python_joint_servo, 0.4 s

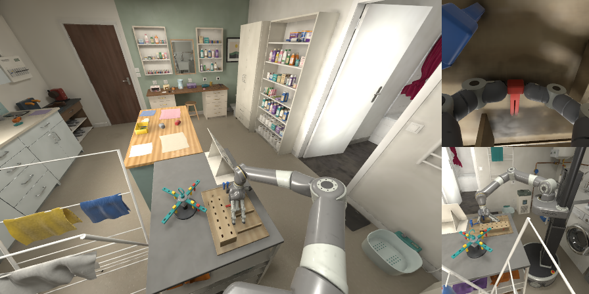R joints 31 80 68 95 -91 75 -166, 588 177 873, -12 15 -98, -93 -36 6, 19, tips 0 -22 158, 30 125 157, 0 20 160, -30 125 157. Torso joints 852. Base. Camera 27 169 1737, 80 12 -58, 14 -99 0
arm.servo_j([0.535, 1.399, 1.188, 1.658, -1.589, 1.314, -2.899])
arm.gripper.move(0.019)
arm.move_thumb(0.000, -0.022, 0.158)
arm.move_index(0.030, 0.125, 0.157)
arm.move_middle(0.000, 0.020, 0.160)
arm.move_ring(-0.030, 0.125, 0.157)
torso.move(0.852)
base.move(0.000, 0.000, 0.000)

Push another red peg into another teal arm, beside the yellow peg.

arm.servo_j([0.535, 1.399, 1.188, 1.657, -1.589, 1.315, -2.900])
arm.gripper.move(0.013)
arm.move_thumb(0.000, -0.020, 0.156)
arm.move_index(0.030, 0.120, 0.161)
arm.move_middle(0.000, 0.015, 0.157)
arm.move_ring(-0.030, 0.120, 0.161)
